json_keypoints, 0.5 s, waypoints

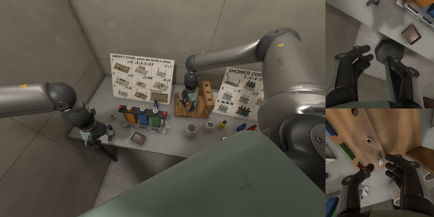R 487 -391 73, -7 -5 -100, -76 -64 9, 26, tips 0 -22 145, 23 21 147, 0 21 147, -23 21 147. L 437 118 173, 1 1 -100, -22 -98 -1, 30, tips 0 25 145, 23 -30 147, 0 -22 147, -23 -30 146. Base. Head -26 55. Camera 120 -32 744, 52 -25 -82, -43 -90 0
{"right": {"points": [496.3, -384.8, 192.4, 504.8, -376.5, 70.8, 470.0, -406.0, 75.0], "thumb": [0.0, -22.4, 145.1], "index": [23.0, 21.1, 146.6], "middle": [0.0, 21.1, 146.8], "ring": [-23.0, 20.7, 146.7]}, "left": {"points": [436.0, 117.5, 293.1, 431.4, 93.9, 173.0, 442.3, 142.4, 173.3], "thumb": [0.0, 24.9, 144.7], "index": [23.0, -30.3, 146.6], "middle": [0.0, -22.4, 147.0], "ring": [-23.0, -30.2, 146.3]}, "base": [0.0, 0.0, 0.000], "head": [-0.446, 0.959]}

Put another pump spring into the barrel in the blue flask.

{"right": {"points": [496.5, -385.3, 175.5, 505.3, -377.1, 53.9, 470.5, -406.5, 58.1], "thumb": [0.0, -22.3, 145.1], "index": [23.0, 21.2, 146.6], "middle": [0.0, 21.2, 146.7], "ring": [-23.0, 20.5, 146.6]}, "left": {"points": [436.3, 117.3, 293.0, 431.7, 93.6, 172.9, 442.6, 142.3, 173.2], "thumb": [0.0, 24.8, 144.8], "index": [23.0, -30.3, 146.5], "middle": [0.0, -23.0, 147.4], "ring": [-23.0, -30.3, 146.2]}, "base": [0.0, -0.1, 0.000]}
